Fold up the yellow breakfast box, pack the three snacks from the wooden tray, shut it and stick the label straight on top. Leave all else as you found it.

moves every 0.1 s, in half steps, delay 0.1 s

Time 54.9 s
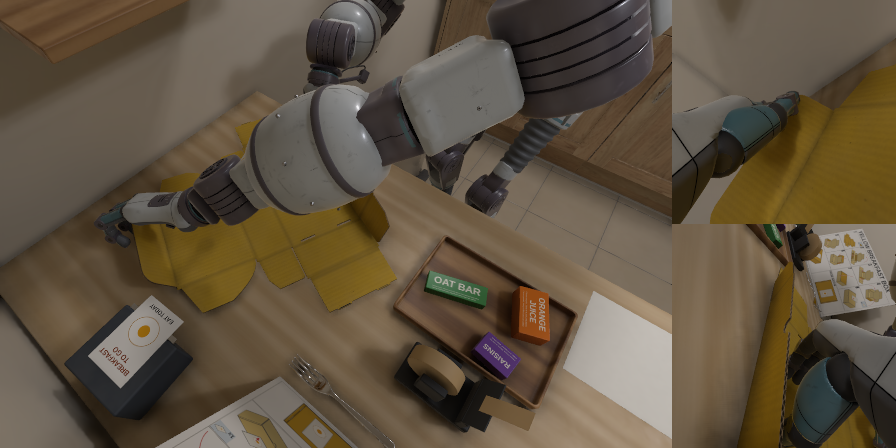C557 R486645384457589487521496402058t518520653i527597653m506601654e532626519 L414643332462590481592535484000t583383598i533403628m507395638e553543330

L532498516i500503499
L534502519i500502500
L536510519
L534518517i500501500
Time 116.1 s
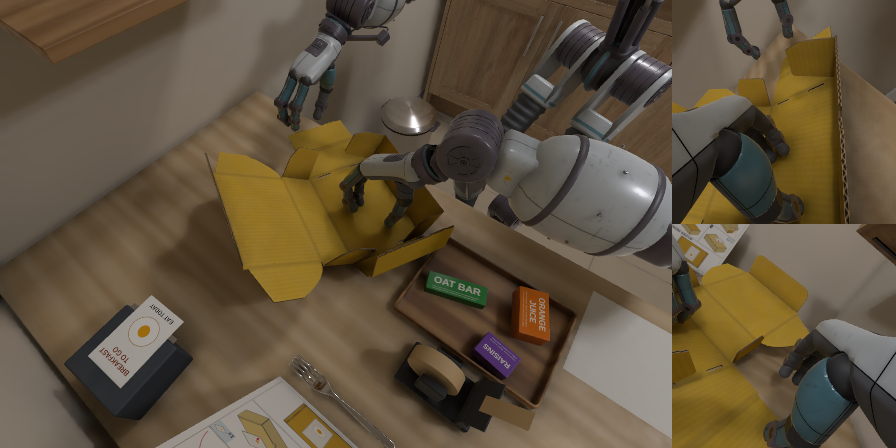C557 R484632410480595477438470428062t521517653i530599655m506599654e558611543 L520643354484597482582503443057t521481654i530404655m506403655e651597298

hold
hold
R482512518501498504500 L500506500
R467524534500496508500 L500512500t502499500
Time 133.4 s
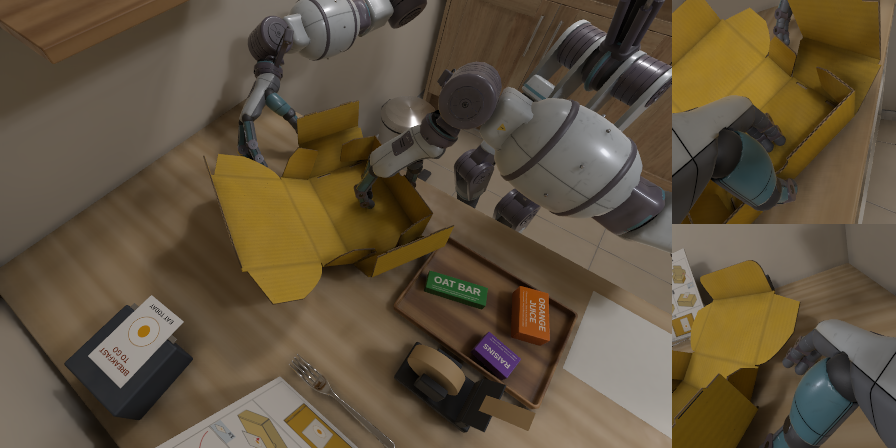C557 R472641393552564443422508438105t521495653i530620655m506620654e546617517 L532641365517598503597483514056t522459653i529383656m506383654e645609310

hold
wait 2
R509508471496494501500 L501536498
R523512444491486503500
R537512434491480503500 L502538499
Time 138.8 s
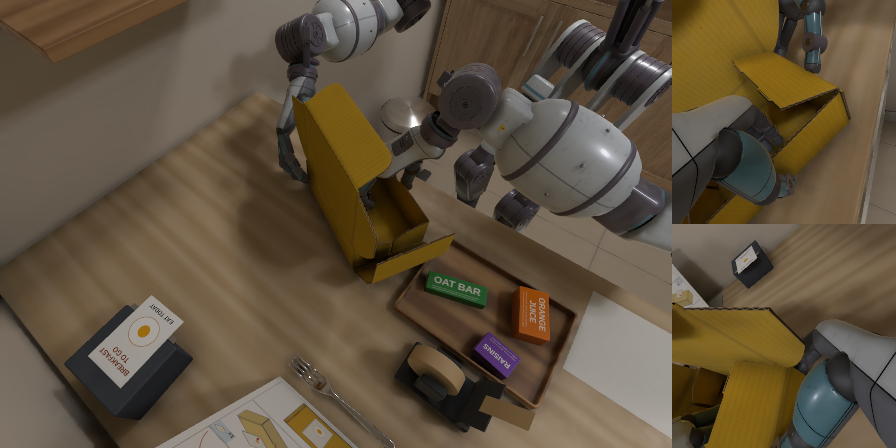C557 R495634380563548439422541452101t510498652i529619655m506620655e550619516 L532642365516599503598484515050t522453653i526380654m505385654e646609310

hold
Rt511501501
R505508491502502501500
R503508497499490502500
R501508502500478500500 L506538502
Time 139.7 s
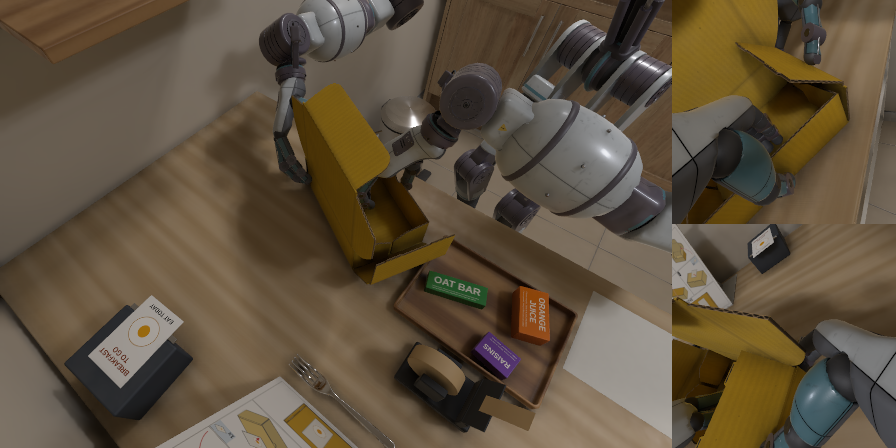C557 R495633381574547453434544440103t520498653i529620655m506623654e542615513 L532642365516599503598484515049t522452652i526379655m505385654e646609310

R494496498513494485500t501500500
hold
R500504500
R500504500502500499500
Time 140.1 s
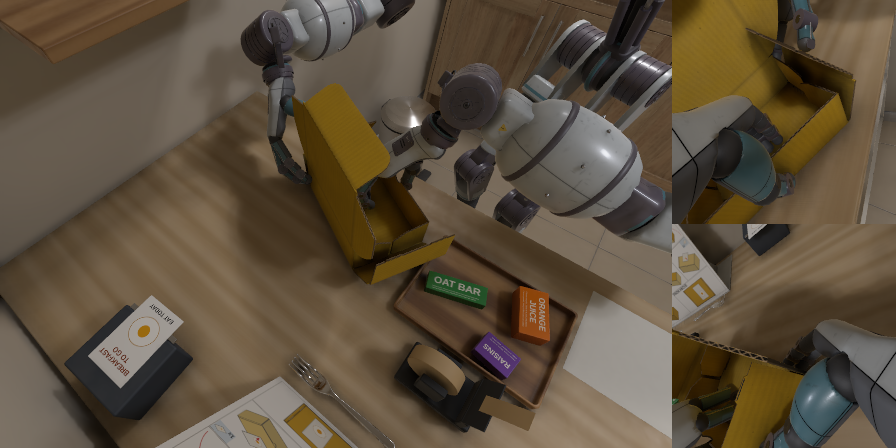C557 R494632381580544460441554440105t521498653i529621655m506625654e536612508 L532642365516599503598484515049t522452652i526379655m505385654e646609310

hold
hold
hold
hold
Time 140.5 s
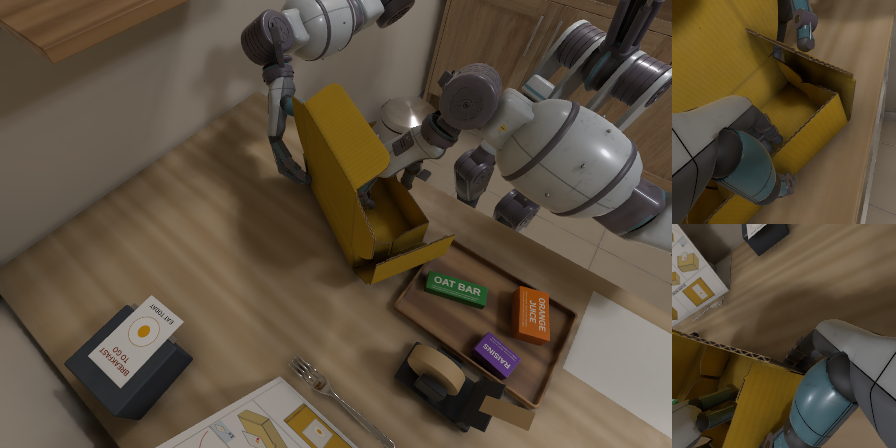C557 R494632381580545460441554441105t521498653i529621655m506626654e536612508 L532642365516599503598484515049t522452652i526379655m505385654e646609310

R504506501501508498500
R507506498501518498500
R509504499501522496500
R511504497501524496500i500499500
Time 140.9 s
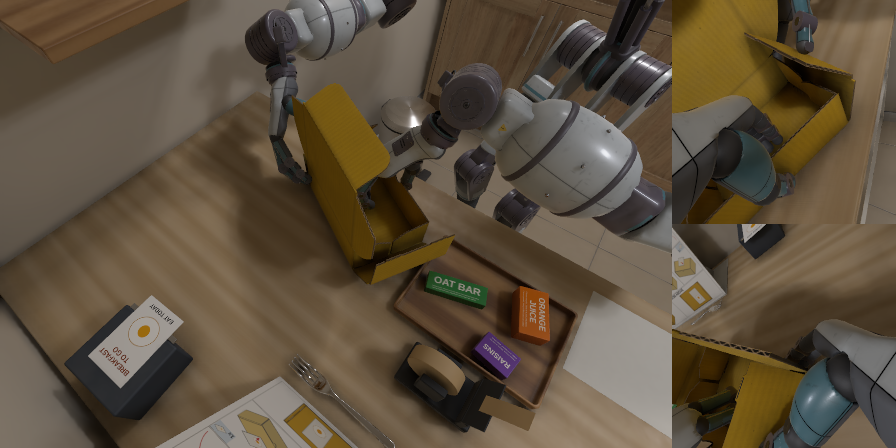C557 R494632381578545456437554444105t521498653i529620655m506625654e538613510 L532642365516599503598484515049t522452652i526379655m505385654e646609310

R511506497500522500500
R511508497499522502500
R511508497497520503500
R512510495497520503500
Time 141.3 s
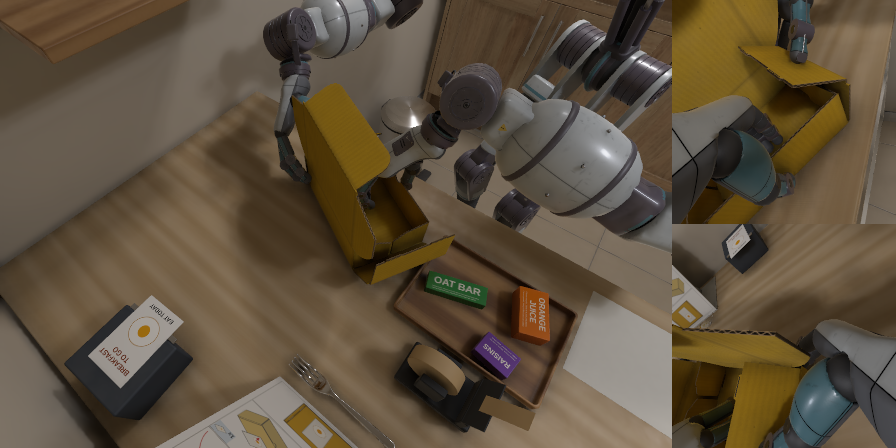C557 R496632380569545444428553455105t521498653i529620655m507627654e544616515 L532642365516599503598484515049t522452652i526379655m505385654e646609310

R514514496495522509500 Li501501501m500499501
R516516495491522516500
R518518497490516520500
R515518500492508520500
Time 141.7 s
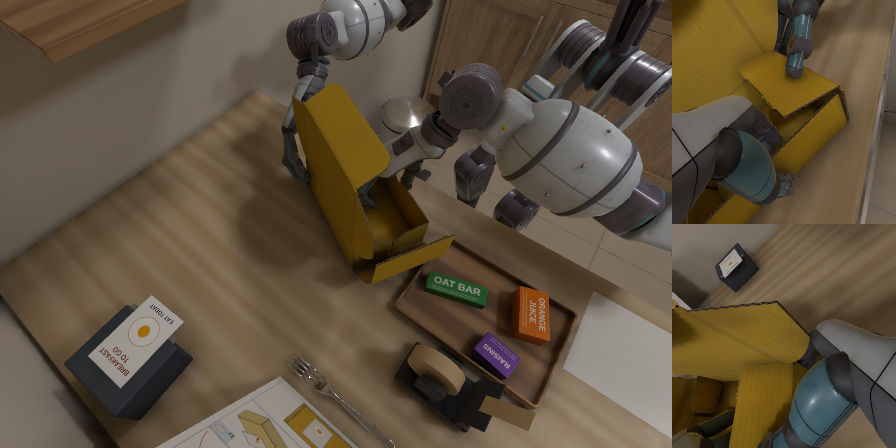C557 R498633379556548432418545464105t523498653i529619655m507626654e552620519 L532642365515599503598484515049t522452652i525379655m505385654e646609310

R509516499494504513500
hold
R502510499
hold
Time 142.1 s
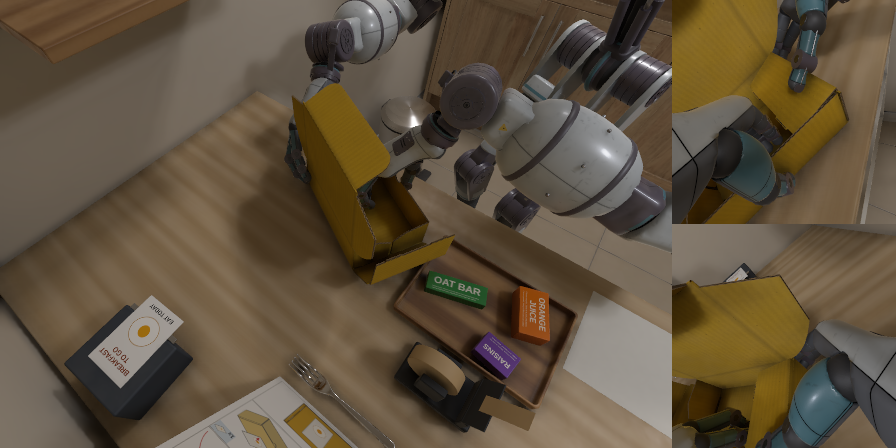C557 R499635379548550427412534466105t524498653i529620655m506626654e559623521 L532642365515599503598484515049t522451652i525379655m505384654e646609310

R502510499500498500500
R504514499498496506500
R504518501496492513500
R505520504492490519500
R505520504493490517500
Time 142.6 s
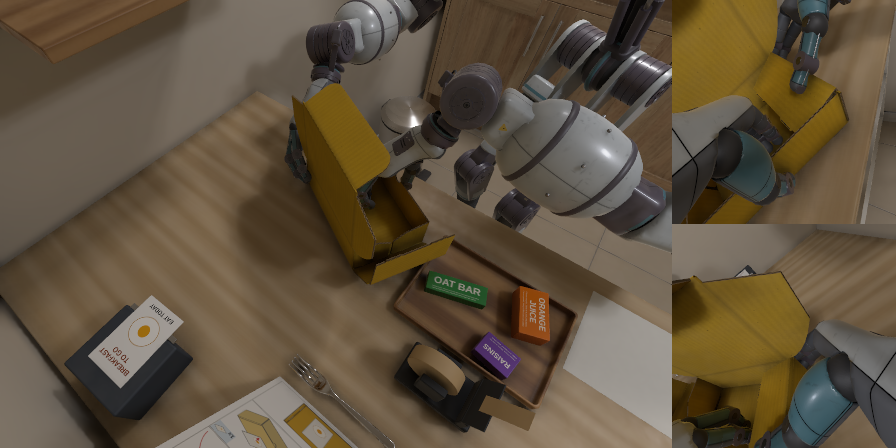C557 R499635379547551428412529463104t526498653i529620655m506625654e559622522 L532642365515599503598484515049t522451652i525379655m505384654e646609310

R504520501495494511500
hold
R502516499
hold
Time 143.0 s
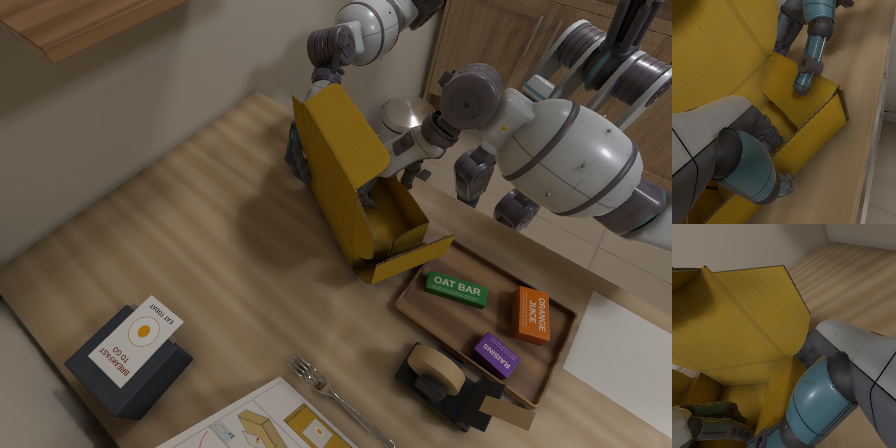C557 R499636379546552428412522459105t532498653i529621655m505624654e560622524 L532642365515599503598484515049t522451652i525379655m505384654e646609310

hold
R502518499 Lt501497499i501500500
R501520498 Lt501500500i500499500m500501500
R501522498 Lt500501500m500499500
R501522498 L504532499t500501500
L505508497t500501500i501498500m500498500
L506474500i501498500m501498501
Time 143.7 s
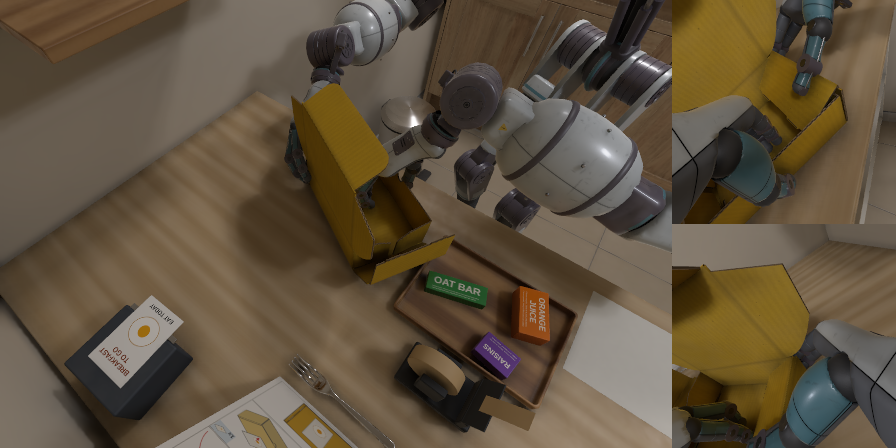C557 R499636379547551428412522459106t533497653i530621655m506624654e560622524 L532642365516599503598484514052t522453653i524378655m504383654e646609310

R502520499 L502426499t500505500i501496499m500496501
L500382494t499515501i503495499m501493501e444460479
L506372473t499524501i504496499m501491500e456450466
L513386445501502498500t499527500i503498499m501492499
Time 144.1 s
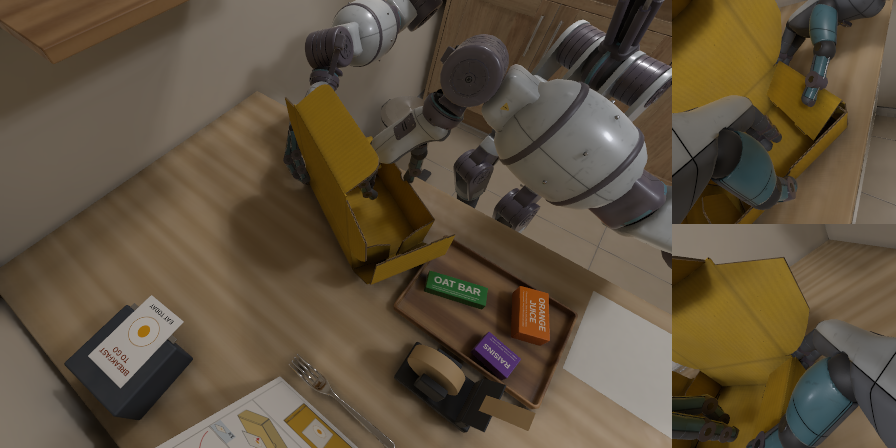C557 R498637379547551428412522459108t534493652i530621655m506623654e560622524 L533628365522597503596478514064t522460653i526373654m505378655e639606308

L524420407508516509500t500526500i502499500
L534450381514530523500t500521500i501498500m500498500
L543470367517538532500t500517500
L544478365519540535500t500511499
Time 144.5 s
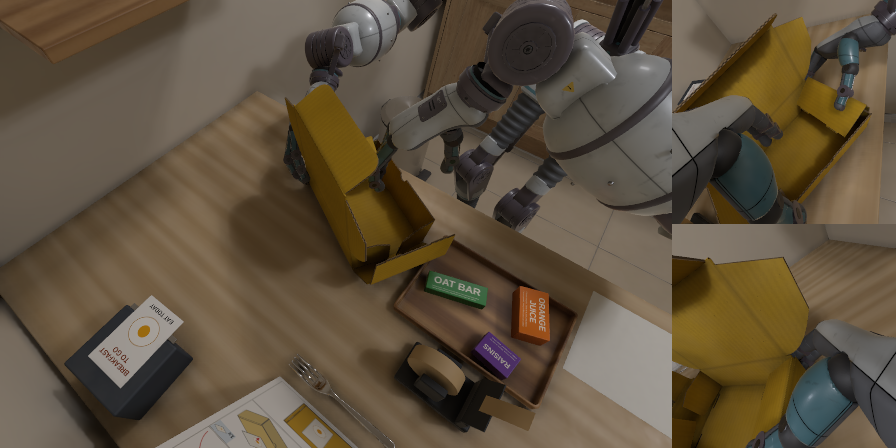C557 R498637379547551428412522459109t534493652i530621655m506623654e560622524 L537610349515599505599484503102t521492654i529370653m506370654e649595297

L537488365519542535500
L530502367518540537500t500502500
L520530381518536537500
L511558395517534532500e550518522
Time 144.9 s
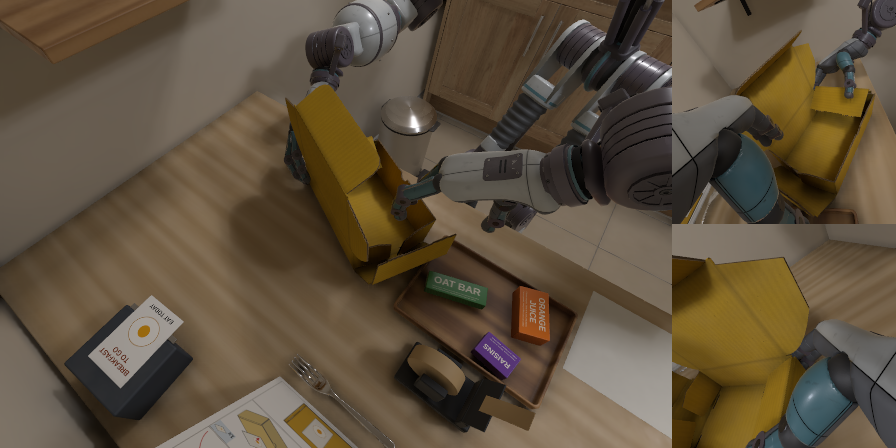C557 R499637379547551428412522459108t534493652i530621655m506623654e560622524 L544607322493599516596511473112t521503653i529372654m506370655e681583288

L503582409517536532500
L495596413517538532500m500501500
L494588429515532527500
L495552461508518515500m500502500
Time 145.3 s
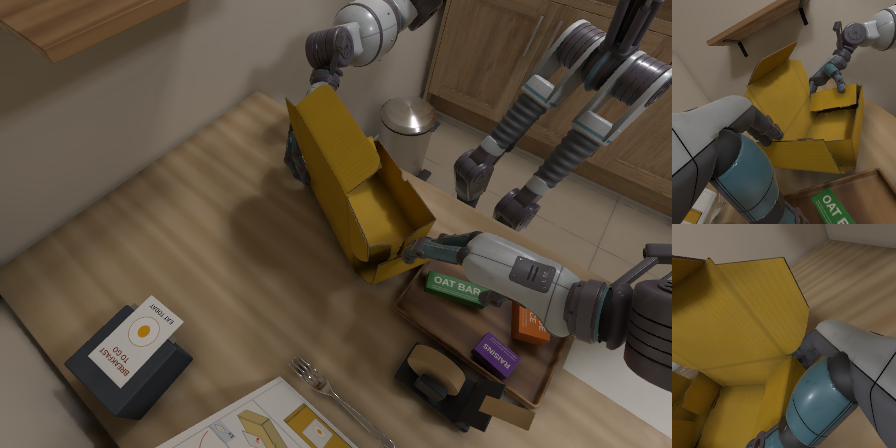C557 R499637379547551428412522459108t534494652i530621655m506623654e560622524 L545620303476592532580537453111t521503653i529372654m506370655e685591295

L497520489i501498499m500503500
Lm500503500
Lm500503500
Li501497499m500503500
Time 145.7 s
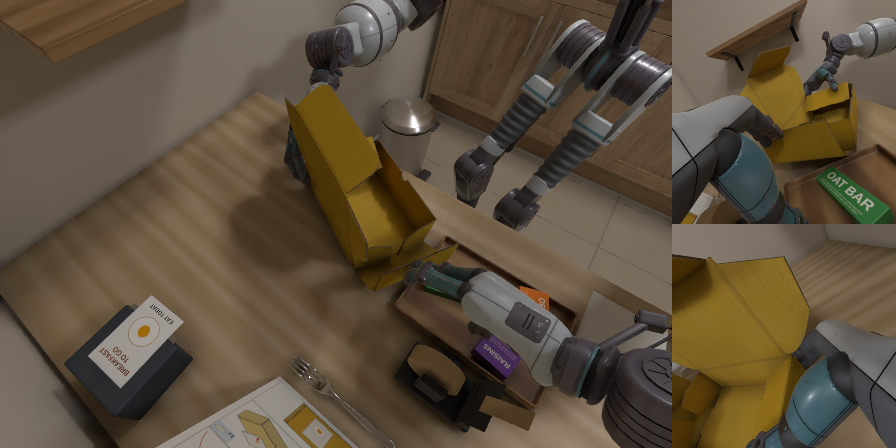C557 R499637379547551428412522459109t534493652i530621655m506623654e560622524 L544626298472588537573545448110t521503653i530372654m506373655e681596298

Lm500503500
Lm500503500
L500502500498500499500
Li500498499m500502500
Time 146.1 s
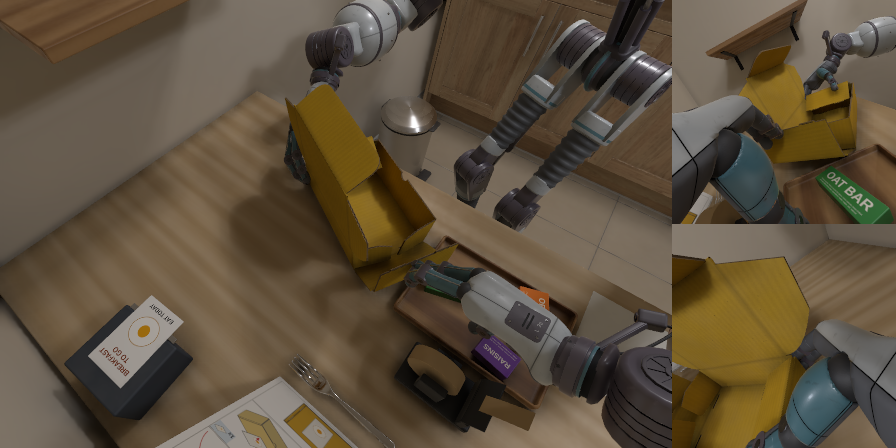C557 R499637379547551428412522459109t534493652i530621655m506623654e560622524 L545627298472589537573545448109t521503653i530370654m506377654e681596298

Lm500503500
L498504499m500503500
Li500497499
hold
R504518501501498504500 L501502498
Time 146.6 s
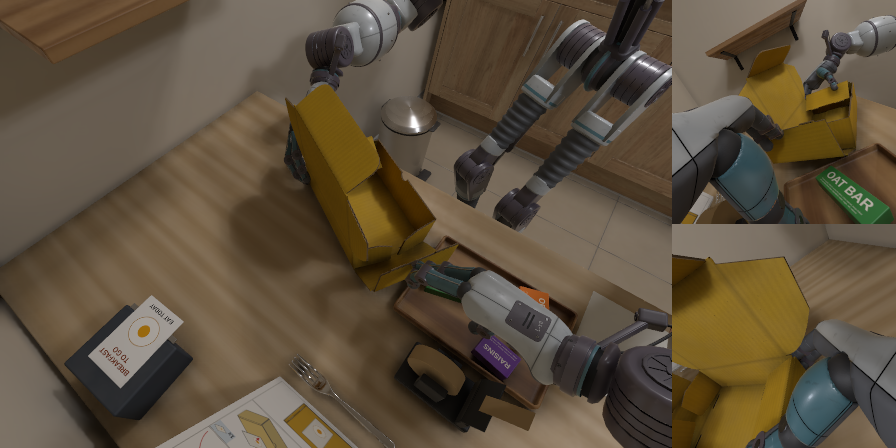C557 R499637379547551428412522459109t534493652i530621655m506623654e560622524 L545627298472589537573545448107t521503653i530371654m506380654e681596298

R504518501502498507500 L505500491i499499499
R503516503502496507500 L507498485
R503516505504494507500 L509498484i500499500
R503516505504494507500 L509498484i500498499
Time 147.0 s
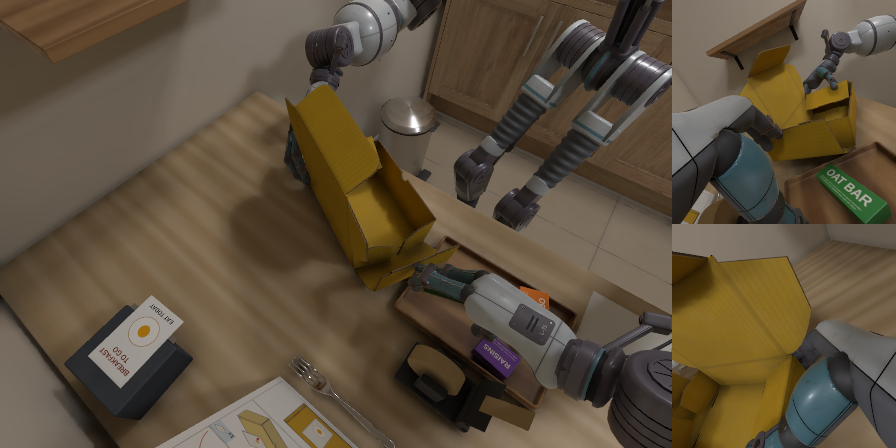C557 R499637379547553429412522458108t534494652i530621655m506623654e559621524 L546626297472589536573544448106t521503653i529372654m506381654e682595297

R503516505503494509500 L509498486
R503516505504496507500 L505500489
R501516504502496507500
L501502498
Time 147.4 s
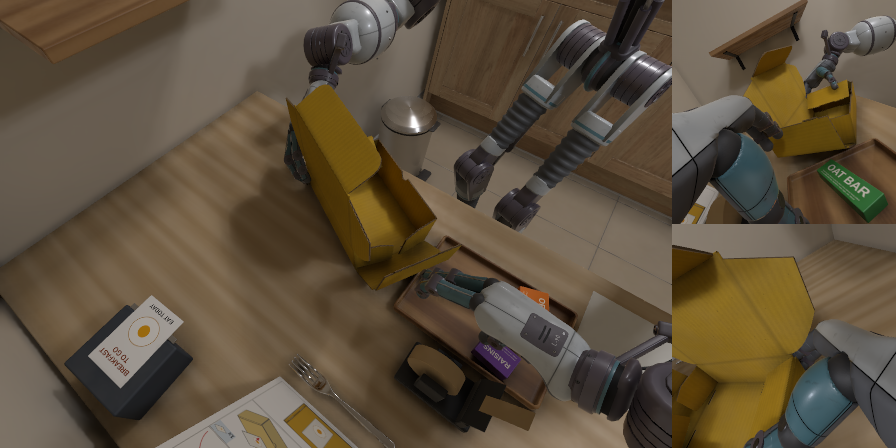C557 R499637379547556432412522457109t536493652i529621655m506623654e557620524 L548626294472589536573544448107t521503653i529370653m506381654e683594297

hold
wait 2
Li500501501
L496502501i500502501
hold
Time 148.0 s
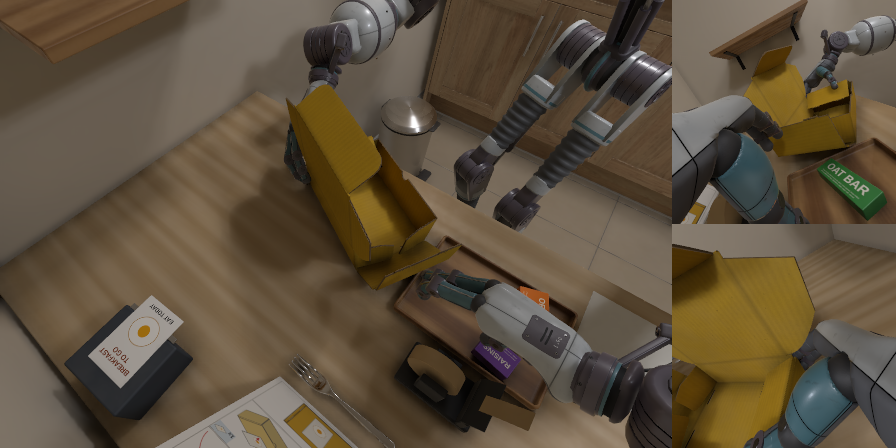C557 R499637379547557433413522457109t536493652i529621655m506623654e557620524 L548626293472589536573544448107t521503653i529370653m506381654e683594297

Li500503501
hold
Li500503501
Li501500500
Lt521490502i501490496m500496500
Lt557457494i503475488m500482499
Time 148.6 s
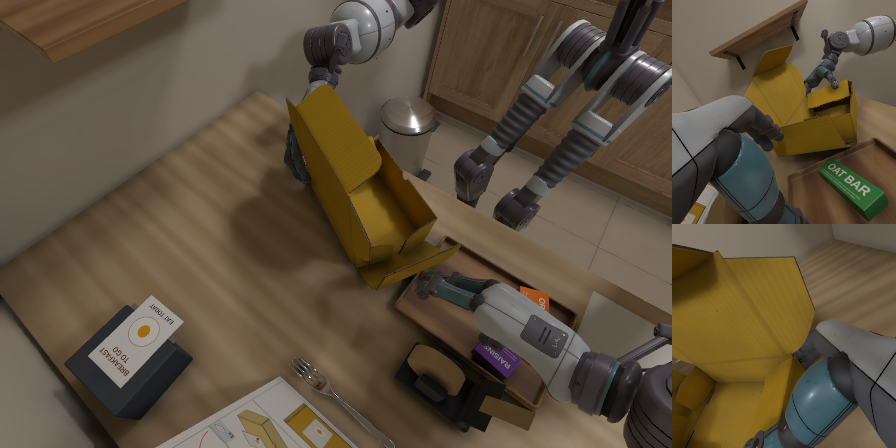C557 R499637379547557433413522457109t536493652i529621655m506623654e557620524 L547626293472589536573544448105t521503653i530374655m506381654e683594297

Lt569424473i505464479m500458493
Lt544404450i507461470m501447482
Lt497412446m501459478
Lm500481486
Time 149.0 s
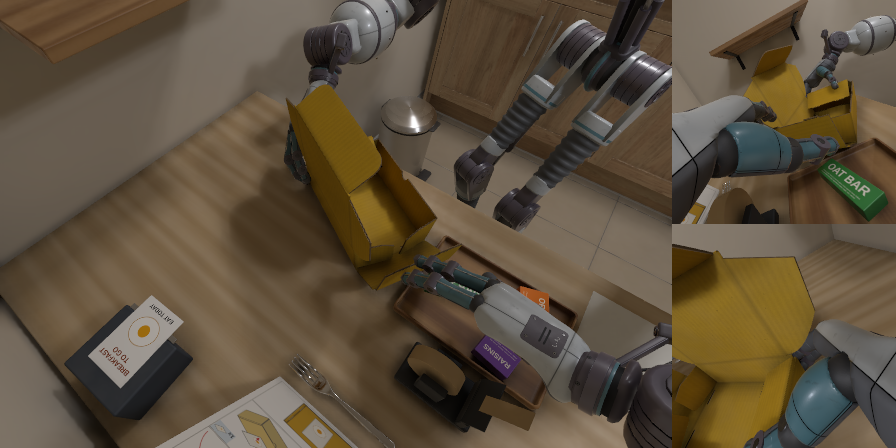C557 R499637379547557433413522457109t536493652i529621655m506623654e557620524 L547626293472589536573544448072t598429628i535336633m506337647e683594297

Lt481478488m500489489
Lt490494498i499509508m500497498
Lt500500501i497536519m500521512
Lt502503502i496560513m500555518
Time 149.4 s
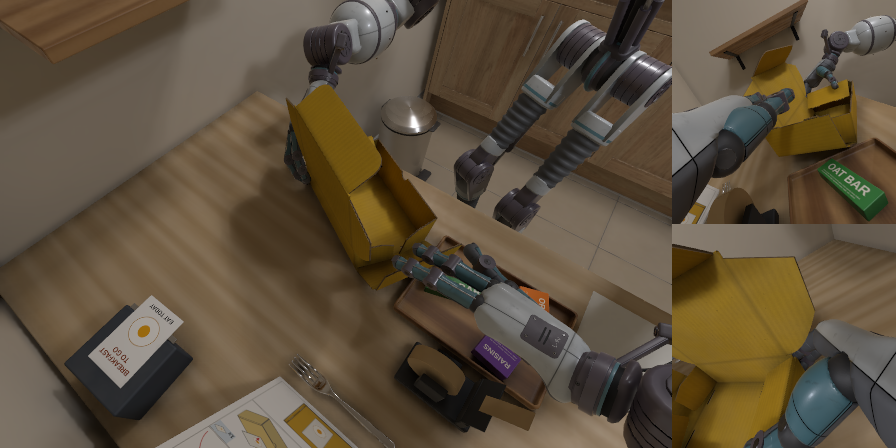C557 R499637379547557433413522457109t536493652i529621655m506623654e557620524 L547626293472589536573544448035t578375594i537326623m506314630e683594297

Lt508508504i497556501m501568505
Lt504504503i499536491m501551493
Lt502502502
Lt501501501m500508496
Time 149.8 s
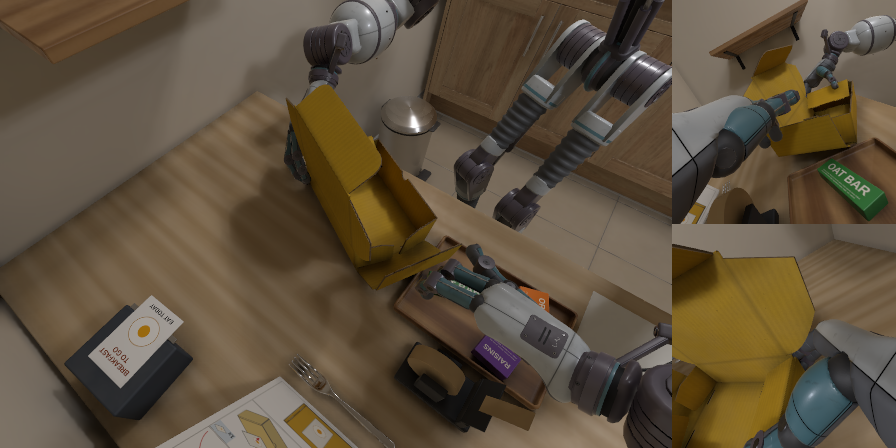C557 R499637379547557433413522457109t536493652i529621655m506623654e557620524 L547626293472589536573544448000t583381598i533394633m507387642e683594297

Lt502502501
L498506501t501502500
L497532510t500501500
L496562520
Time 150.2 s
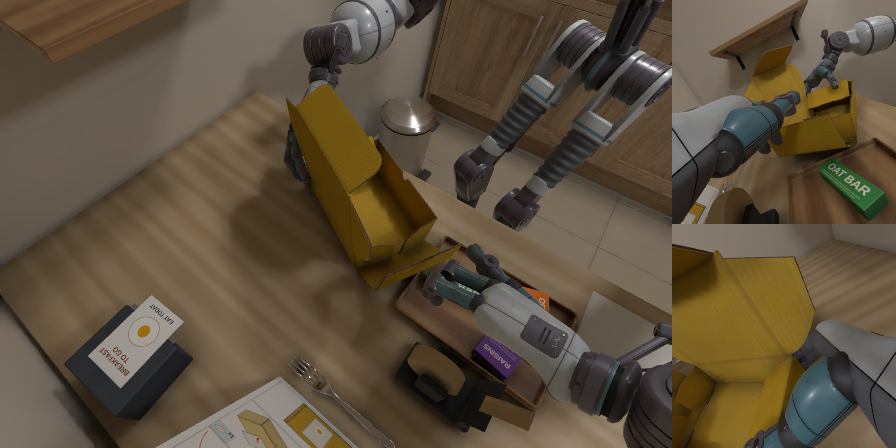C557 R499637379547557433413522457109t536493652i529621655m506623654e557620524 L547626293472589536573544448000t584382599i533399630m507395638e683594297

L494578527
L489574530
L484564539500502500500
L477548549500506500500e480524517
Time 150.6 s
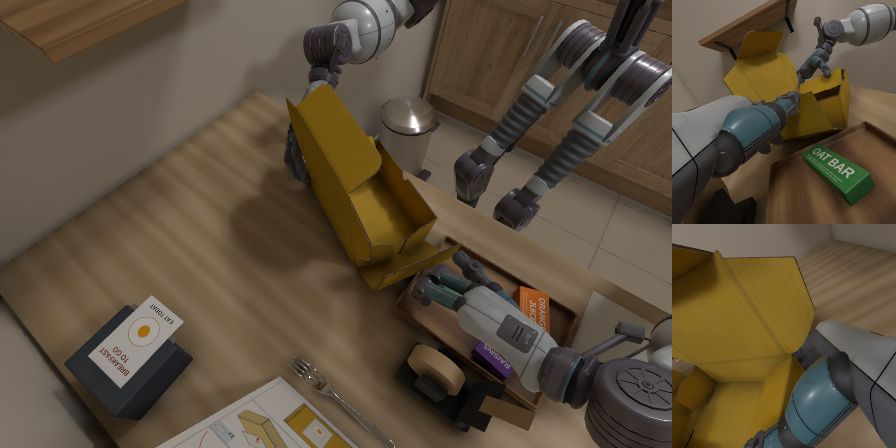C557 R499637379547557433413522457109t536493652i529621655m506623654e557620524 L546640298472589537573544448000t583383599i533399630m507395638e681601302

L474516551500508500500e477512506
L474486544502508501500e477502499
L475470540502510501500t500499500
L475472540502510501500
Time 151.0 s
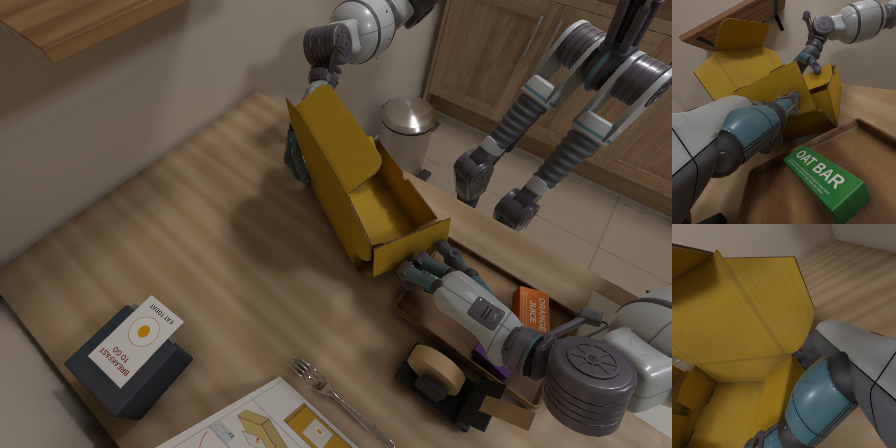C557 R499637379547557433413522457109t536493652i529621655m506623654e557620524 L542644308474588539570545445000t583383599i533399630m507395638e677604304

L476478543500508500500
L478478544500506500500
L479474540
L483472536
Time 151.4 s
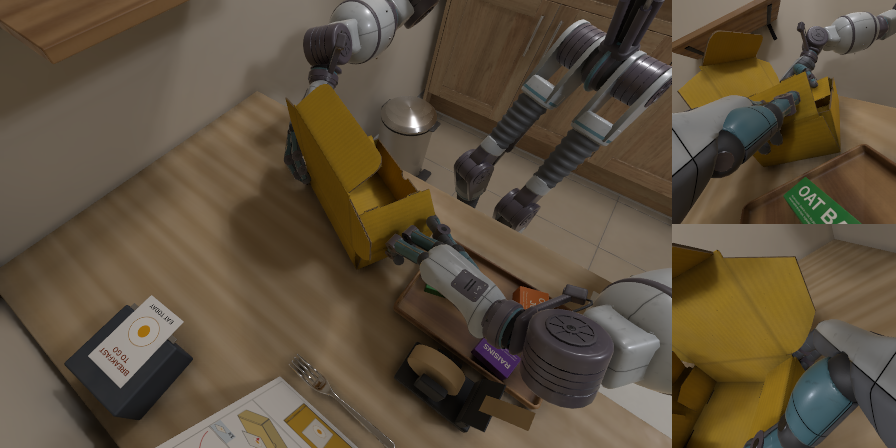C557 R499637380548557433413522456109t536493652i529621655m506623654e557620524 L537639317476588540567545441000t584382599i533399630m507395638e672604304

L484470533m500499499
L485472529
L484484531
L483500536m500497501
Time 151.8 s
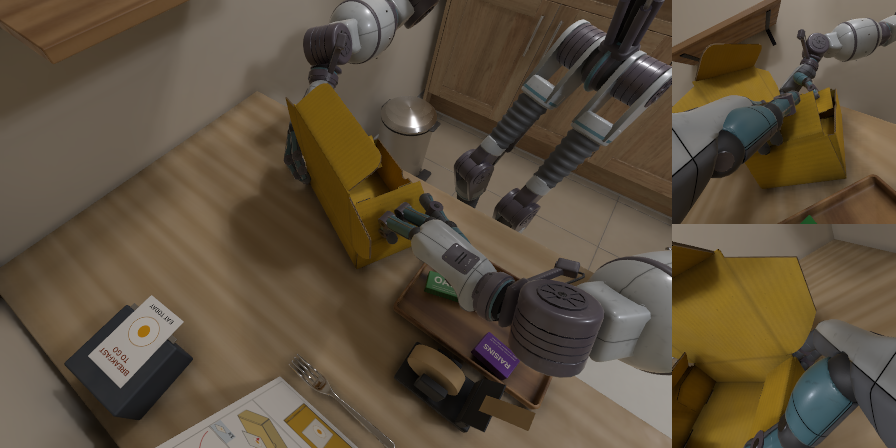C557 R498637380548557433413522457109t536493652i529621655m506622654e557620524 L534633324476588540567545441000t583382599i533399630m507397636e671604304

L481520540m500494503
L482534538m500490504
L483546536m500486505
L486556531m500484506
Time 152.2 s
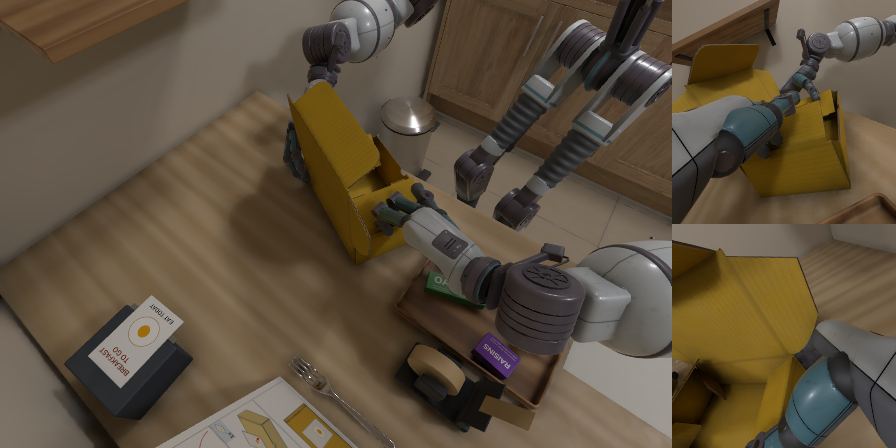C557 R498637381548557433413522457109t534492652i529621655m506622654e556620525 L531634329475588541567546442000t583382599i533399630m507405632e669606306

L489568528m500481509
R506516494 L493572523m500480512
L496576511m500479514
L501578502m500480515
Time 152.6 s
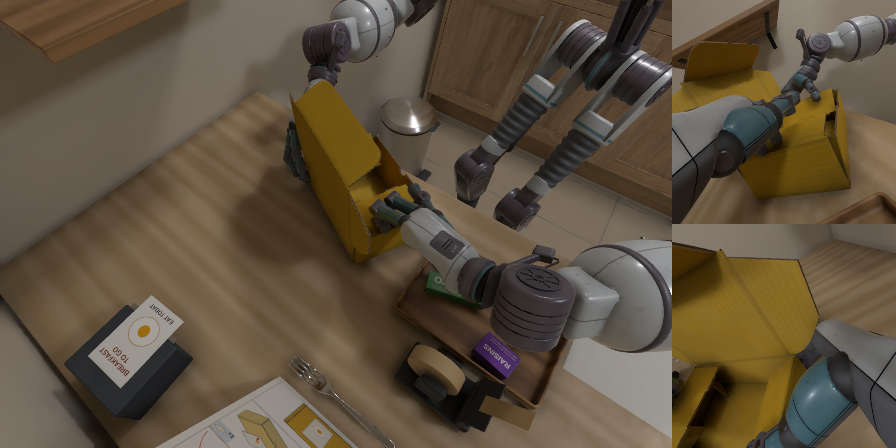C557 R498637381548557433413522456109t534493652i529622654m506623654e556619525 L530637331470586542565551443000t583382599i533398629m507401627e669609309

L503578497i499505501m499481516e487498494
L502576492i499509501m498485516
L499574498i498513500m498490516
R491508495501500498500 L492508500501500498500i498519498m497496513
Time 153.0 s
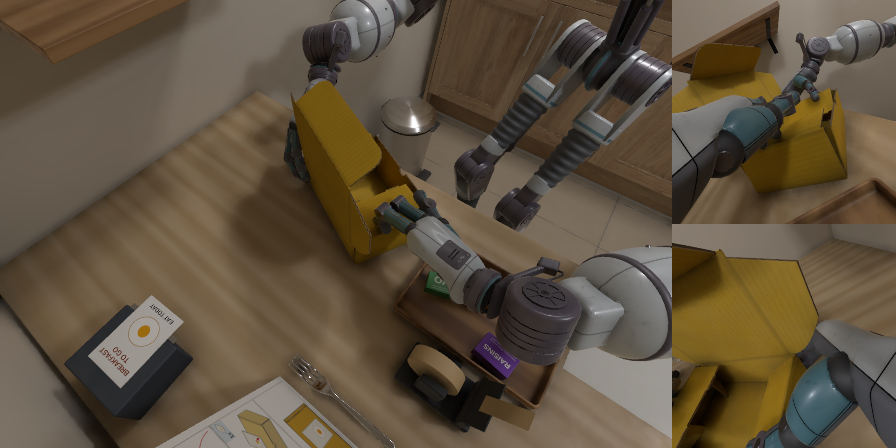C557 R499637381548557433413522456109t534494652i529622654m506623654e556619524 L532638328468584544563554444000t583382599i534389630m509389630e671610309

L489506501i498523497m497500512
Li499511497m497506508
Li500498500m498508504
Li501494501m498508504
